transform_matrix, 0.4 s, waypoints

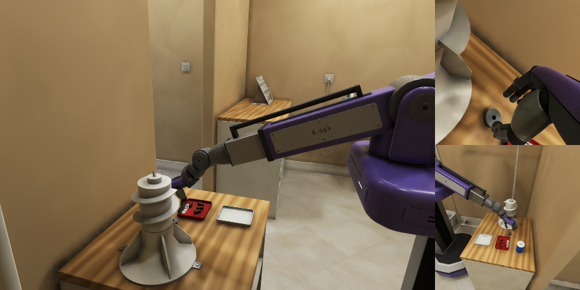R 692 -44 74, 3 0 -100, 100 0 3, 45, tips 15 18 122, 21 78 123, 4 77 123, -12 79 119, -28 80 107. Camera 304 723 584, 27 -91 -30, -96 -29 2
matrix: -0.005 0.999 0.031 0.692 1.000 0.005 0.002 -0.044 0.002 0.031 -1.000 0.074; gripper: 0.045; thumb: 0.015 0.018 0.122; index: 0.021 0.078 0.123; middle: 0.004 0.077 0.123; ring: -0.012 0.079 0.119; little: -0.028 0.080 0.107

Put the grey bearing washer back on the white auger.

matrix: -0.004 0.999 0.034 0.694 1.000 0.004 -0.003 -0.052 -0.003 0.034 -0.999 0.041; gripper: 0.046; thumb: 0.015 0.017 0.122
